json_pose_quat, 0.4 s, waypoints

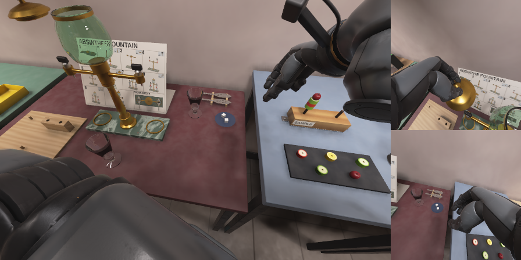R 445 50 329, -4 31 -95, 100 9 -1, 24, tips 17 26 124, 25 67 125, 6 67 125, -13 41 67. L 312 698 458, 40 -18 -90, -42 -91 0, 12, tips 17 -31 123, 25 -59 125, 6 -60 124, -14 -43 56. Camera 115 41 542, 53 33 -78, 53 -85 0
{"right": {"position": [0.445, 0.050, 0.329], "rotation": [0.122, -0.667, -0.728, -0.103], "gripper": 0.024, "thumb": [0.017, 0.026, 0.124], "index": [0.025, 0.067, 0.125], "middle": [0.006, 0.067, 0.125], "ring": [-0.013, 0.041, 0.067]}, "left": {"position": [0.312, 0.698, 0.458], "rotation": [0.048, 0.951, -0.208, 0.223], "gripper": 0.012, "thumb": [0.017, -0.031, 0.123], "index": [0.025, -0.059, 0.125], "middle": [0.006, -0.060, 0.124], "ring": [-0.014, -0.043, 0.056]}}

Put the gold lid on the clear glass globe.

{"right": {"position": [0.445, 0.050, 0.328], "index": [0.025, 0.067, 0.124], "middle": [0.006, 0.068, 0.125], "ring": [-0.013, 0.041, 0.066]}, "left": {"position": [0.327, 0.611, 0.507], "rotation": [0.054, 0.945, -0.242, 0.214], "gripper": 0.000, "thumb": [0.020, -0.055, 0.114], "index": [0.024, -0.045, 0.120], "middle": [0.006, -0.050, 0.120], "ring": [-0.013, -0.042, 0.057]}}
